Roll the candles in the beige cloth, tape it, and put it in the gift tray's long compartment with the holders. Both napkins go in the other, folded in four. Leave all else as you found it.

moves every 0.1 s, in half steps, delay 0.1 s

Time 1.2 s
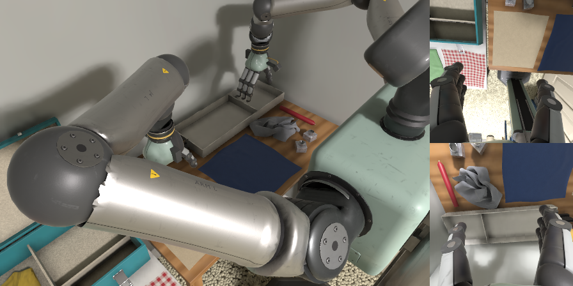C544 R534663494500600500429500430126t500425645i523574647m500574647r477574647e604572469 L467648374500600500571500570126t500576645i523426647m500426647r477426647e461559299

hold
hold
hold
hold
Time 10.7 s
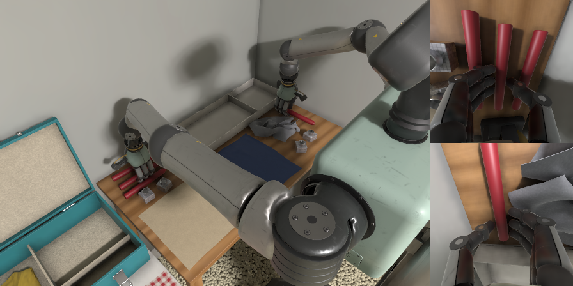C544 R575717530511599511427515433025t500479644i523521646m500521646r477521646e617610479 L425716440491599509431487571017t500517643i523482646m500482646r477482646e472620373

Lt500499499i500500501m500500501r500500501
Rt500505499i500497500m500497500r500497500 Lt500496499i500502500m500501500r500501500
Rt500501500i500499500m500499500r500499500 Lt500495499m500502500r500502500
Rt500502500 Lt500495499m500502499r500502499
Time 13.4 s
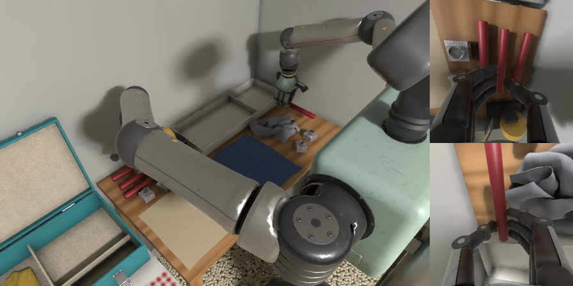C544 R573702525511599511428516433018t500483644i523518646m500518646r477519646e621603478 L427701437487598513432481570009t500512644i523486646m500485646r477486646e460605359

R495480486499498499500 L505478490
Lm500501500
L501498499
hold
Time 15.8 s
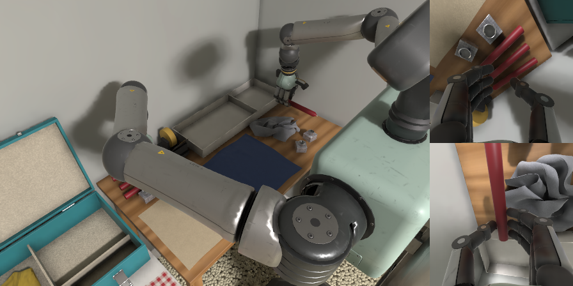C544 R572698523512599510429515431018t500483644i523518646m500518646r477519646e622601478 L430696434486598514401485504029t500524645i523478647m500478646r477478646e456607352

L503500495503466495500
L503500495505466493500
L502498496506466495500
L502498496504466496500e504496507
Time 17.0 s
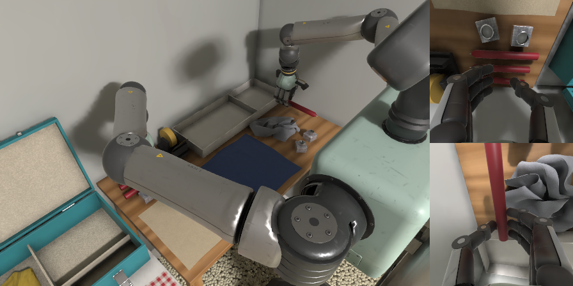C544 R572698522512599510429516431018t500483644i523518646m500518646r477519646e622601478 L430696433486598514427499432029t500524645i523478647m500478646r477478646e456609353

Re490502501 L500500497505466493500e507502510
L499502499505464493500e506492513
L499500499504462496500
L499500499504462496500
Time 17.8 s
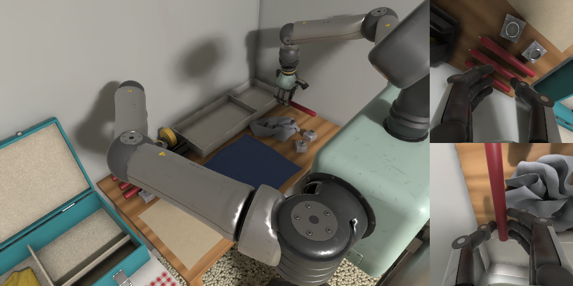C544 R572698523512599510429515431018t500483644i523518646m500518646r477519646e622601478 L430697434487598512474509404029t500524645i523478647m500478646r477478646e457609355

L499500501504462496500
L497502500504464496500
L497504500504466496500
L499504501503466495500e510506518
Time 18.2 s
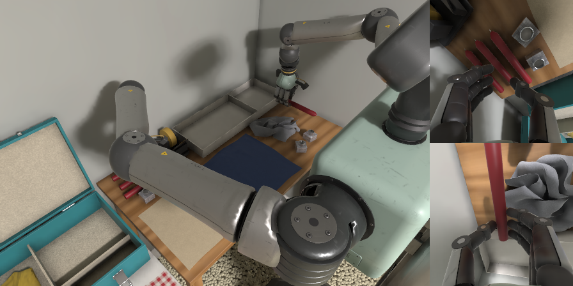C544 R572698523511599510429515431018t500483644i523517646m500518646r477519646e622601478 L429697435487598512505513401029t500524645i523478647m500478646r477478646e457611356

Re490502501 L497502500503468495500
L497502500504470496500
L497502500504472496500
L499508499503474497500
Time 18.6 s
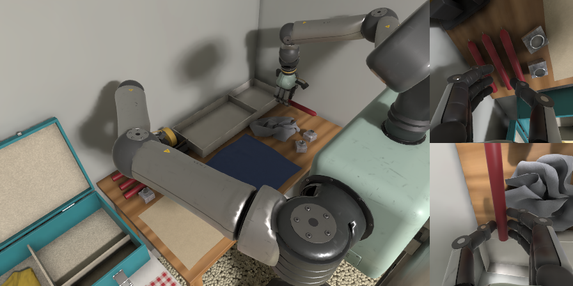C544 R572698523511599510429515431018t500483644i523517646m500518646r477519646e622601478 L428698436488598512529515406029t500524645i523478647m500478646r477478646e459610357

L497502503503474497500
L496506501503476497500
L497508503503478497500
L496514501503480497500
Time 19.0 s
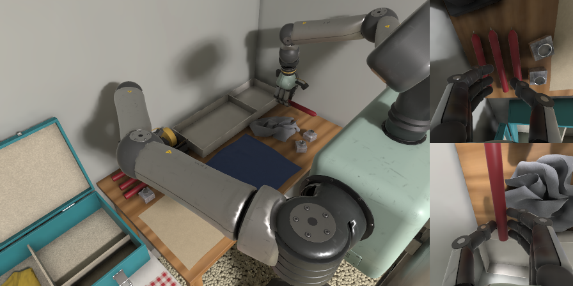C544 R572698523512599510429516431018t500483644i523517646m500518646r477519646e622601478 L428700436488599512548516414029t500524645i523478647m500478646r477478646e460613359

L496518501503480497500
L494522503503480497500
L496522504503482497500
L497520503504484499500
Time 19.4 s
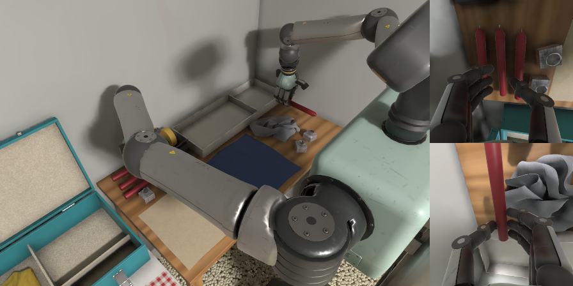C544 R572698523512599510429516431018t500483644i523517646m500518646r477519646e622601478 L426704438488599512561517422029t500524645i523478647m500478646r477478646e462616362

L496514501503488500500
L497510497500492500500
L501504499
hold
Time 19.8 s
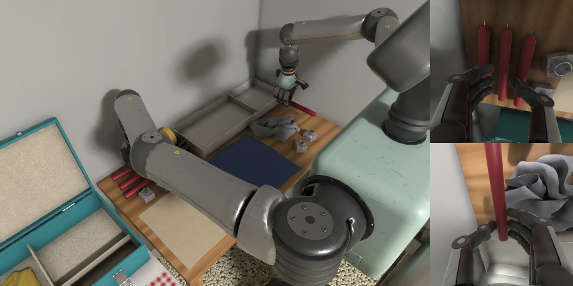C544 R572698523512599510429516431018t500483644i523517646m500518646r477519646e622601478 L425708439488599512568517429029t500524645i523478647m500478646r477478646e464619365

L502498496
hold
hold
hold
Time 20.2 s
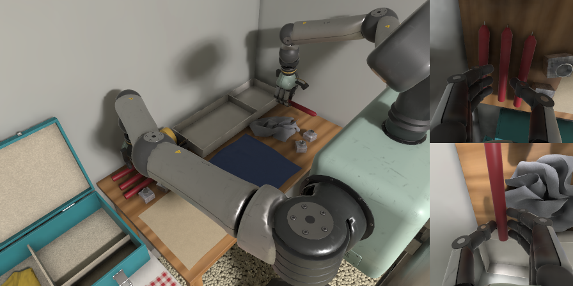C544 R572698523512599510429515431018t500483644i523517646m500518646r477519646e622601478 L425708439488599512568517429029t500524645i523478647m500478646r477478646e465619365

hold
L500498497
hold
L501498499
L502498496
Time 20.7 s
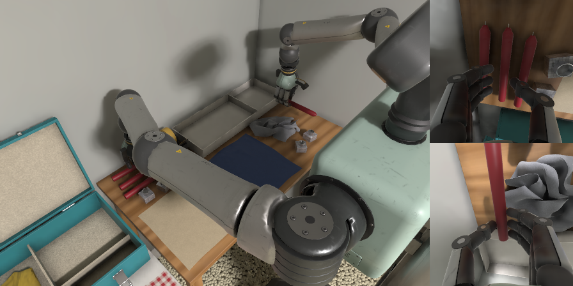C544 R572698523512599510429515431018t500483644i523517646m500518646r477519646e622601478 L425708439488599512568517429029t500524645i523478647m500478646r477478646e465619366

hold
hold
L502504496
L502512496
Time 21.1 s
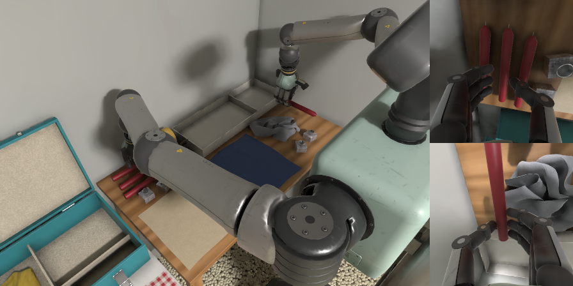C544 R572698523512599510429515431018t500483644i523517646m500518646r477519646e622601478 L425708439488599512568517429029t500524645i523478647m500478646r477478646e465619366

L502520496
L499524496
L499528496
L500528497
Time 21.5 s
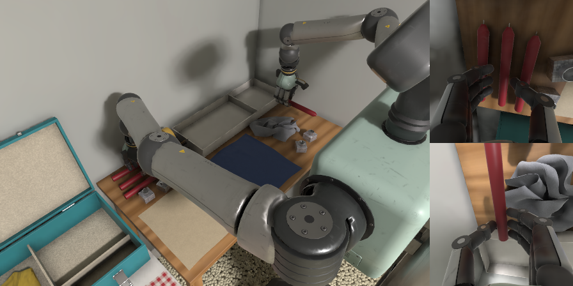C544 R572698523512599510429515431018t500483644i523517646m500518646r477519646e622601478 L425712440488599512568517429029t500524645i523478647m500478646r477478646e467622368

L502520496
L503514495
hold
L503500495
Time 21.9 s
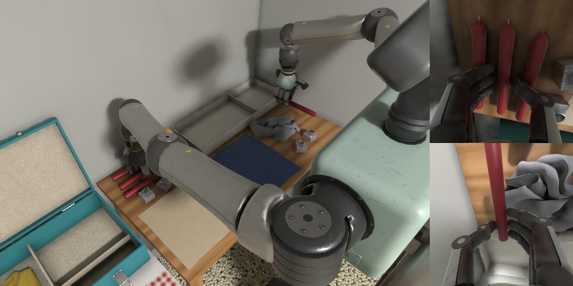C544 R572698523512599510429515431018t500483644i523517646m500518646r477519646e622601478 L424717440488599512568517429029t500524645i523478647m500478646r477478646e471625371

Lt500499500
Lt500495499i500502500m500502500r500502500
Lt500490497i500505499m500505499r500505499
Lt500485495i500508498m500508498r500508498
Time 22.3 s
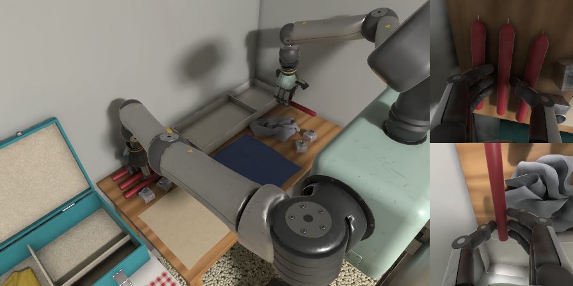C544 R572698523511599510429515431018t500483644i523517646m500518646r477519646e622601478 L424717440488599512568517429028t500524645i523478647m500478646r477478646e471625371

Lt500488496
Lt500488496i500507498m500507498r500507498
hold
Lt500488496i500508498m500508498r500508498
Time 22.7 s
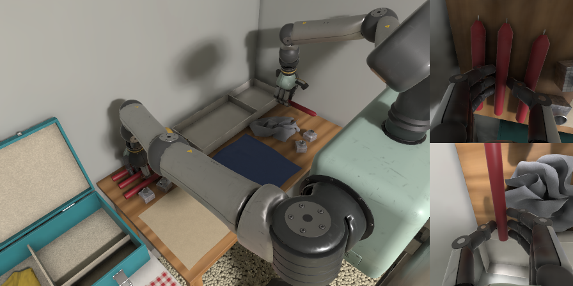C544 R572698523512599510429515431018t500483644i523517646m500518646r477519646e622601478 L424718440488599512568517429019t500517643i523481646m500481646r477481646e471625371

hold
hold
hold
hold
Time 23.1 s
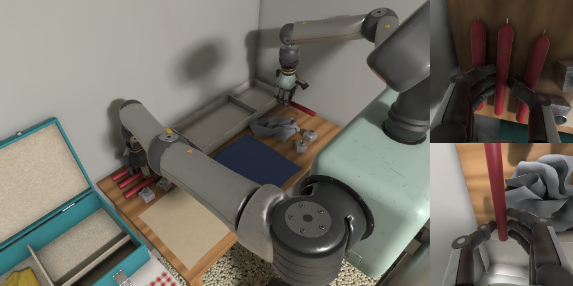C544 R572698523512599510429515431018t500483644i523517646m500518646r477519646e622601478 L424718440488599512568517429018t500518644i523482646m500482646r477482646e471625371

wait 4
L503496492
hold
hold
hold
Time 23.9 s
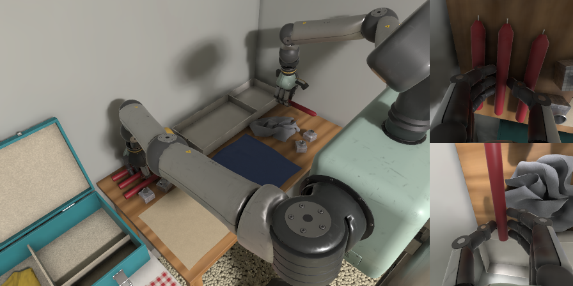C544 R572698523512599510429516431018t500483644i523517646m500518646r477519646e622601478 L424717440488599512568517429018t500518644i523482646m500482646r477482646e470625370

L505490493
L506482492503500500500
L505470490
L505460488501500501500e478472479
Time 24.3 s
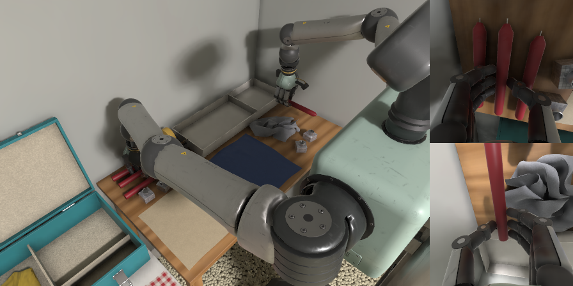C544 R572698523511599510429515431018t500483644i523517646m500518646r477519646e622601478 L425715440487598513568518429018t500518644i523482646m500482646r477482646e468624368

L509456489
L509456486t500486495m500506498
L515460484
L520460477
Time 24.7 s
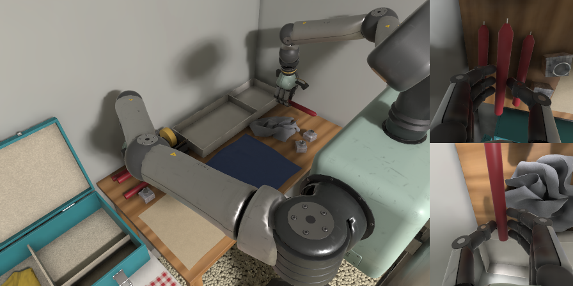C544 R572698523512599510429515431018t500483644i523517646m500518646r477519646e622601478 L426706438487598513568519429018t500518644i523482646m500482646r477482646e462618362

L530462468
L538460461
Re489502502 L542470460e474476456
L545478457500500500500e477472459
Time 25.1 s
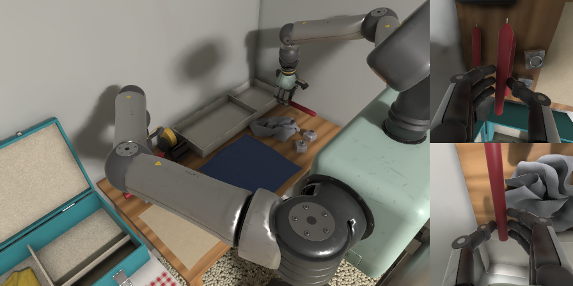C544 R572698523512599510429515431018t500483644i523517646m500518646r477519646e622601478 L433698432487598513568519429018t500518644i523482646m500482646r477482646e455614352

L546490456e482474462
L548498452e485486465
L551500449497500497500e486490467
L554502446496500496500e491484475
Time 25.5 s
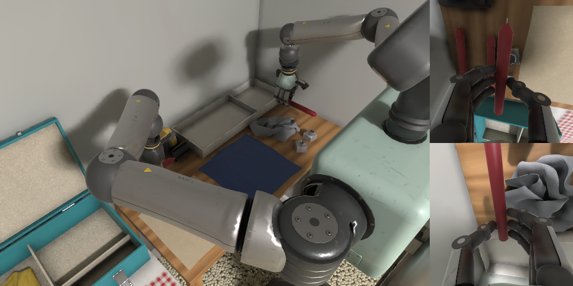C544 R572698523511599510429515431018t500483644i523517646m500518646r477519646e622601478 L443697422486598513568519429018t500518644i523482646m500482646r477482646e451609342

L555506445495500494500e493486477
L554504449496500496500e493492477
L549506453496500496500e495488483
L545510457495500494500e499486493
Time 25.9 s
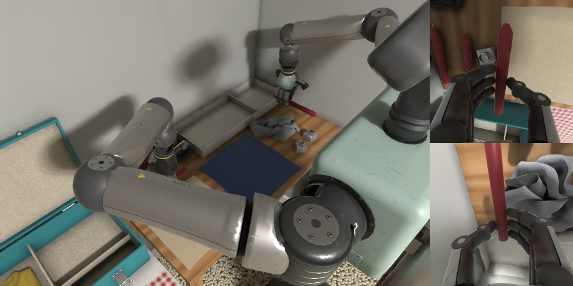C544 R572698523512599510429515431018t500483644i523517646m500518646r477519646e622601478 L454698413489599511569515429018t500518644i523482646m500482646r477482646e448606335

L537516464495500494500
L533524468496500496500
L530534470496500496500
L525538474496500496500
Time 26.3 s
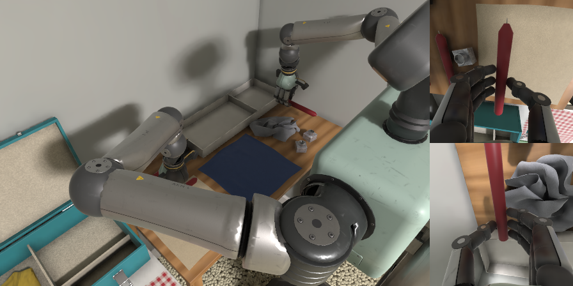C544 R572698523512599510429515431018t500483644i523517646m500518646r477519646e621601478 L463703404493600507569510428018t500518644i523482646m500482646r477482646e448605333

L520540477496500496500
L514536485
L508530491
L503522495
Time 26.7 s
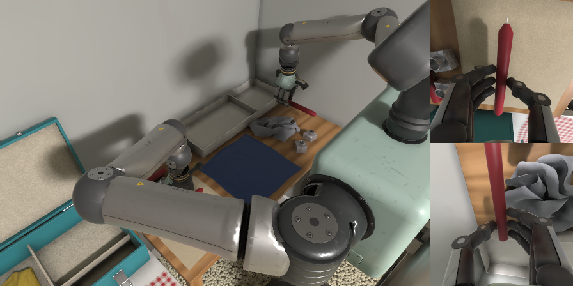C544 R572698523512599510429516431018t500483644i523517646m500518646r477519646e621601478 L467711400495600505569507428018t500518644i523482646m500482646r477482646e447611333

L502518496
L503516497
L503512497e502502509
L500508497
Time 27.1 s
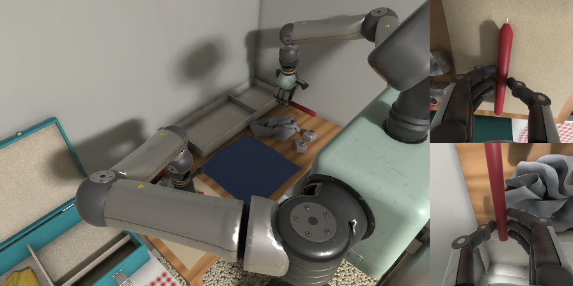C544 R572698523512599510429516431018t500483644i523517646m500518646r477519646e621601478 L468716400495600505569507428018t500518644i523482646m500482646r477482646e447613333

hold
hold
hold
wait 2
L499498501
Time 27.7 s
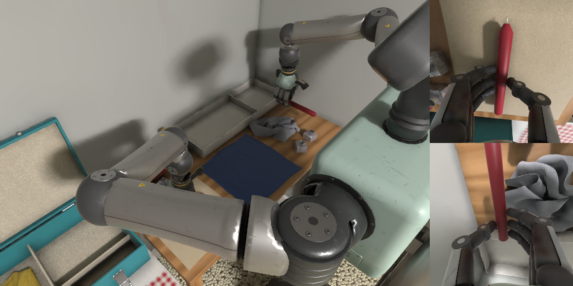C544 R572698523512599510429516431018t500483644i523517646m500518646r477519646e621601478 L468716400495600505569507428018t500518644i523482646m500482646r477482646e448613333

hold
hold
hold
L500500497
L500502497
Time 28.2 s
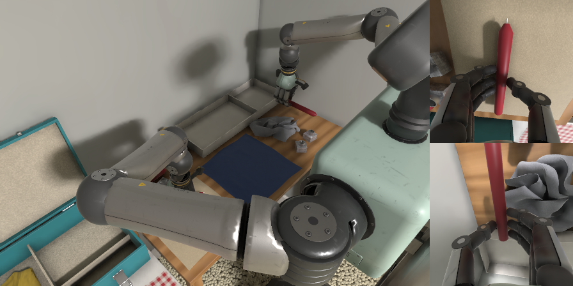C544 R572698523512599510429516431018t500483644i523517646m500518646r477519646e621601478 L467716400495600505569507428018t500518644i523482646m500482646r477482646e448613334

Rt500512496i500492497 L500502497
L501502499t500490496i500505499m500505499r500505499
Lt500496499i500502500m500502500r500502500
Lt500501500i500499500m500499500r500499500
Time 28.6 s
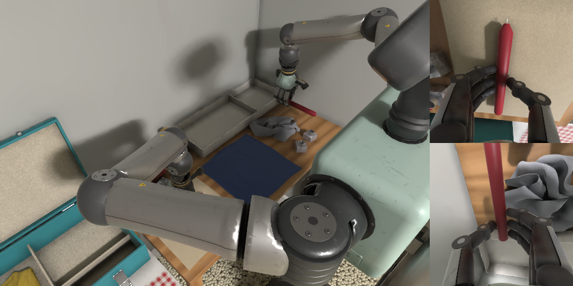C544 R572698523512599510429516431018t500482644i523517645m500518646r477518646e621601478 L467717400495600505569507428018t500518644i523482646m500482646r477481646e448614334

hold
Lt500501500
Rt500514495m500493498 Lt500501500i500499500m500499500r500499500
Lt500503500i500497500m500497500r500497500
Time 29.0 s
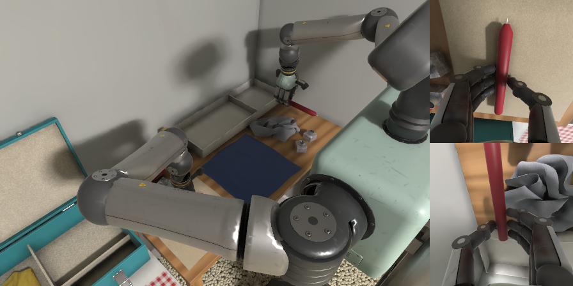C544 R572698523512599510429516431018t500482645i523517645m500517646r477518646e621601478 L467717400495600505569507428021t500520645i523480647m500480646r477480646e448614334

hold
Lm500499500r500499500
hold
Lt500502500m500499500r500499500
Lm500499500r500499500
Lt500502500
hold
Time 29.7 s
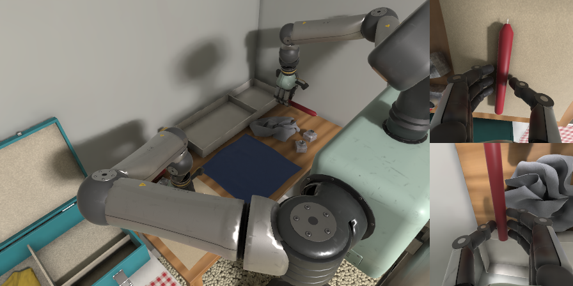C544 R572698523512599510429516431018t500482645i523517645m500517646r477518646e621601478 L467717400495600505569507428028t500524645i523478647m500477646r477477647e448614334

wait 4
L500492497
L500482497
L500472497
L500464497
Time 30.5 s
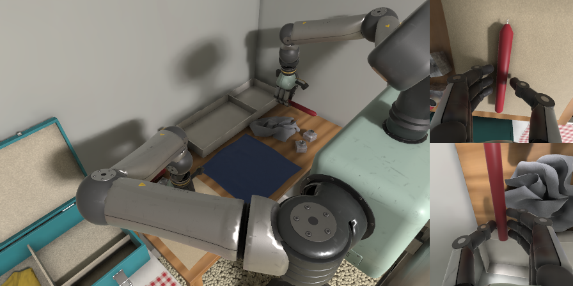C544 R572698523512599510429516431018t500482645i523517645m500517646r477518646e621601478 L467716400495600505569507428029t500524645i523478647m500477646r477477647e448613334

L499462499
L496462501
L485460511
L475458520
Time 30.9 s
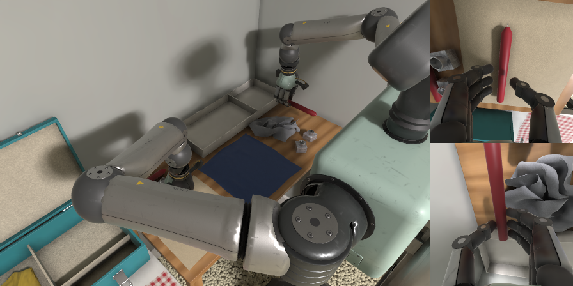C544 R572698523512599510429516431018t500482645i523517645m500517646r477518646e621601478 L467708401495600505569507428029t500524645i523478647m500477646r477477647e447609332

L467460527e509470522
L461464532e511456525
L458474535e514466531
L456486534
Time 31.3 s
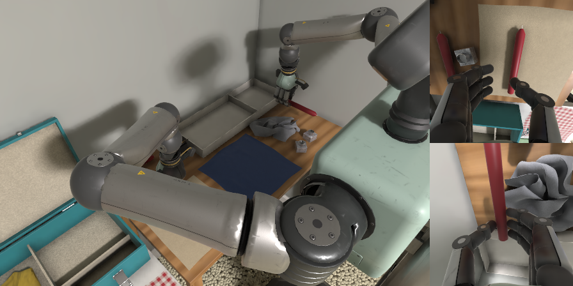C544 R572698523512599510429516431018t500482645i523517645m500517646r477518646e621601478 L460700407495600505569507428029t500524645i523478647m500477646r477477647e449602335

L452492540
L447496542
L445496544500502500500
L445498544
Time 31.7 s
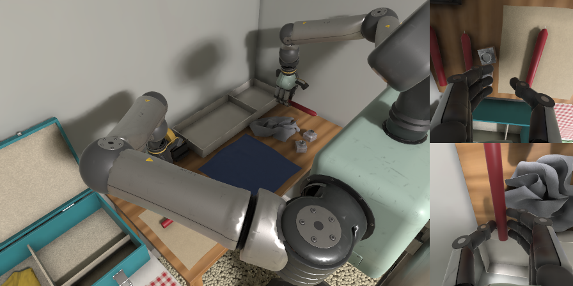C544 R572698523512599510429516431018t500482645i523517645m500517646r477518646e622601478 L449698416495600505569506428029t500524645i523478647m500477646r477477647e451601342

L452498540
L460498533501502501500e523502544
L469504525
L476510519
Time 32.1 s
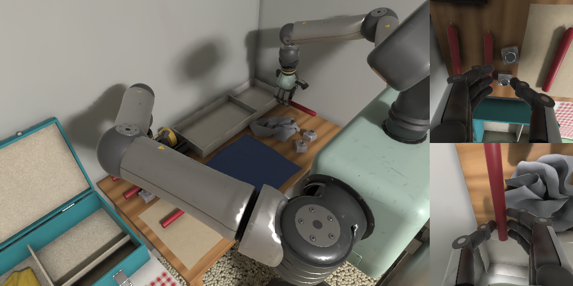C544 R572698523512599510429516431018t500482645i523517645m500517646r477518646e622601478 L439697425496600504568506427029t500524645i523478647m500477646r477477647e456602352

L479520516
L482522513
L488522508
L493514504
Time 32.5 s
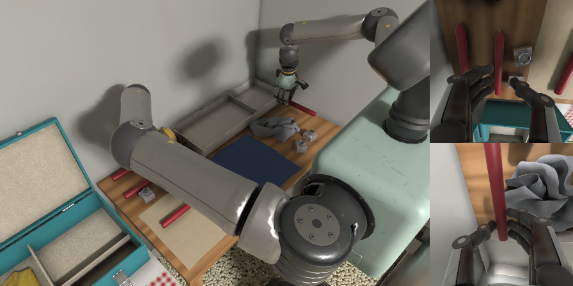C544 R572698523512599510429516431018t500482645i523517645m500517646r477518646e622601478 L434701429495600505568506427029t500524645i523478647m500477646r477477647e459605358

L497506500
hold
hold
hold
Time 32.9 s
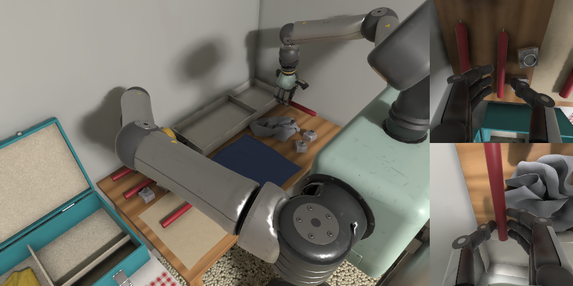C544 R572698523512599510429515431018t500482645i523517645m500517646r477518646e622601478 L433703430495600505568507427029t500524645i523478647m500477646r477477647e460607360

Rt500515494i500494498
L500502497
L499510499500498500500
L497518500
L496526501
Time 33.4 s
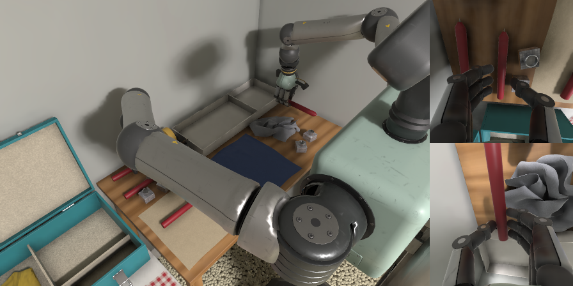C544 R572698523512599510429515431018t500482645i523517646m500518646r477518646e622601478 L432705431495600504568507427029t500524645i523478647m500477646r477477647e461608360

L496530501
L497528500
L500524497
L502526496
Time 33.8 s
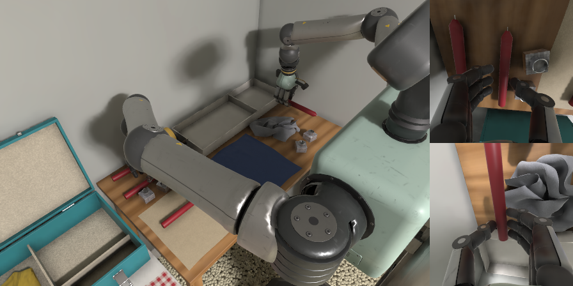C544 R572698523512599510429515431018t500482645i523517646m500518646r477518646e622601478 L431711432495600504568507427029t500524645i523478647m500477646r477477647e463612363

L500524494
L500520494
L502516496t500499500i500501500
Lt500495499i500503500m500502500r500503500
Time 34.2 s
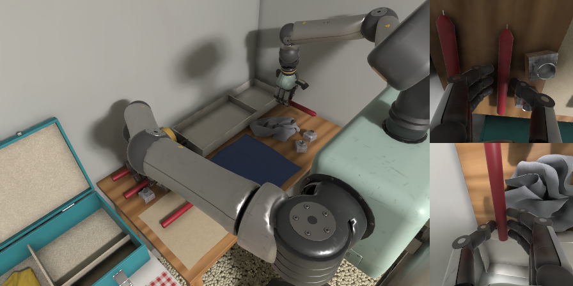C544 R572698523512599510429515431018t500482645i523517646m500518646r477518646e622601478 L431716431495600504568507427029t500524645i523478647m500477646r477477647e463616364

L502500496t500499500i500501500m500501500r500501500
Lt500495499i500503500m500503500r500503500
Lt500491498i500505499m500505499r500505499
Lt500500501i500501500m500501500r500501500
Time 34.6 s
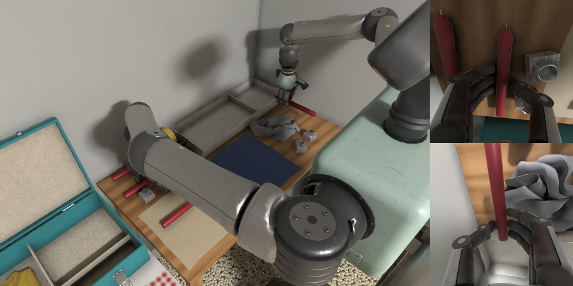C544 R572698523512599510429515431018t500482645i523517646m500518646r477518646e622601478 L432717431495600505568507427024t500521644i523480647m500479646r477479646e464617364

Lt500499500i500501500m500501500r500501500
hold
Lt500493498i500504499m500503499r500504499
Lt500487495i500507498m500506498r500507498
